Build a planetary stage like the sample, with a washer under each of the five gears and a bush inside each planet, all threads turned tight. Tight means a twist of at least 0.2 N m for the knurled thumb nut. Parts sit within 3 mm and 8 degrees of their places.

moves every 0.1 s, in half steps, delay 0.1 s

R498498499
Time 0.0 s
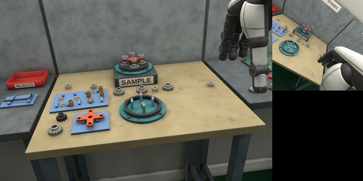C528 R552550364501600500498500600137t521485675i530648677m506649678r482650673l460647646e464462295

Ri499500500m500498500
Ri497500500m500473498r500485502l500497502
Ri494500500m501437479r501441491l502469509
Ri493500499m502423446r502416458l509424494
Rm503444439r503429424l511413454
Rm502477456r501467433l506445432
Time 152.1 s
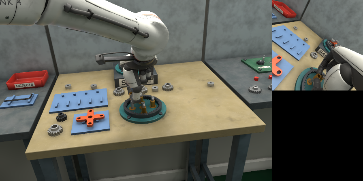C528 R492597420500600507480493598001t525550654i526581657m509564590r486560580l469559573e445502306

R499510498
R499510498
R499508498
R499510498
R499510498
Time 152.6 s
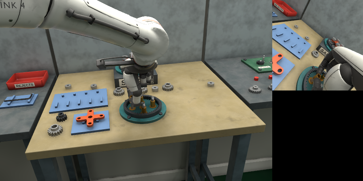C528 R492601419500600507480493598001t525550654i526581657m509564590r486560580l469559573e446503306

R499510498
R499510498
R499510498
R500510500
R500510500
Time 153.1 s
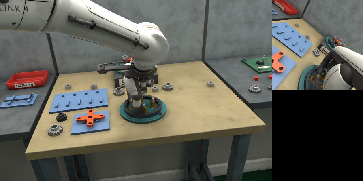C528 R492604419500600507480493598001t525550654i526581657m509564590r486560580l469559573e446503307

R499508498
R499504498
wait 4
Rt500504499i501495498
Rt500501500i500499500
Rt500499500i500501500
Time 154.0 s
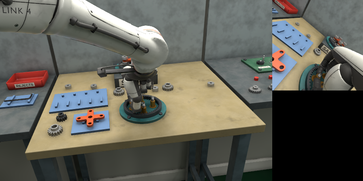C528 R492605420500600507480493598002t525550654i526582657m509564590r486560580l469559573e447503308

Rt500499500i500501500
Rt500498499i500502499
Rt500497499i500502499
Rt500495500i499506500m500499504r500499502l500499502
Rt500497500i499505500m500499508r500496505l500498505
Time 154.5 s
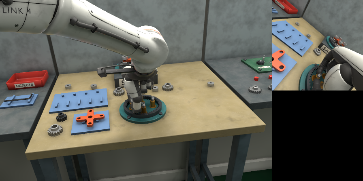C528 R492605420500600507480493598007t525546654i526585656m509564590r486560580l469559573e447503308

Rt500499501i499503500m500500508r500498508l500498504
Rm500500509l501498507
R499492498m500500503r500500503l501499506
R498472499m500500503r500500503l501499506
R485456498500496500500m500500503r500500503l500500503
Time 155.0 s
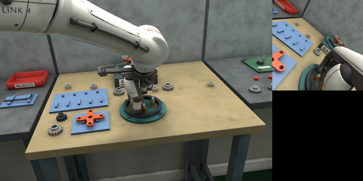C528 R492604419500600507480493598010t524545655i525589657m509562600r486557588l469556582e447503308

R452460492500490500500m500499505r500500503l501500502
R420474489498486501500m500500503r500500503
R403488485498484499500m500500502r500500503
R399496486498484501500
R399500486498484501500
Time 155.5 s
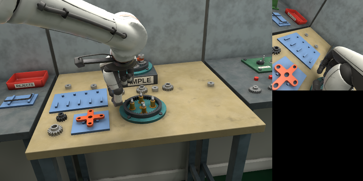C528 R474597417500600506469494595010t524545655i525589657m509562605r486557593l470556584e440500301

R401502486498484501500
R401502486499482502500
R401502486499482502500
R403506485499484502500
R413512487499486502500
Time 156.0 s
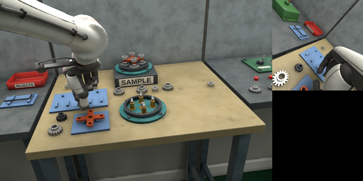C528 R444598413500600505454496589010t524545655i525589657m509562605r486557593l470556584e431498293

R435520491499488502500
R462520496499492502500
R485512498
hold
hold
